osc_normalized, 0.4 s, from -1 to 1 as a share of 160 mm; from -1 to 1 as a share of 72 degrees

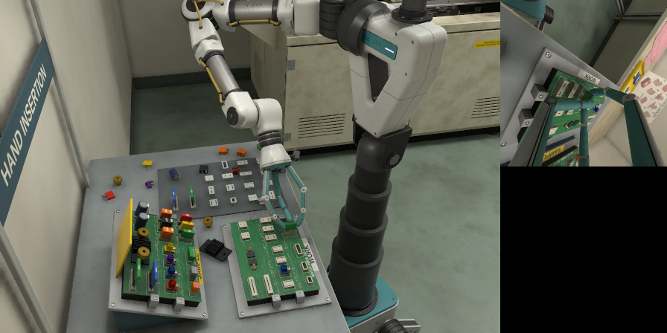R 298 40 58, 12 70 -70, 18 68 71, 29, tips 0 19 187, 19 13 201, -18 12 201. Base. Camera 758 748 892, -35 -71 -61, -89 45 -1

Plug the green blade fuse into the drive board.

[0.001, 0.005, -0.018, -0.001, -0.021, -0.004, 0.82, 0.000, 0.000, 0.000, 0.004, -0.007, 0.001, 0.000, 0.000, 0.000, 0.000, 0.000, 0.000]
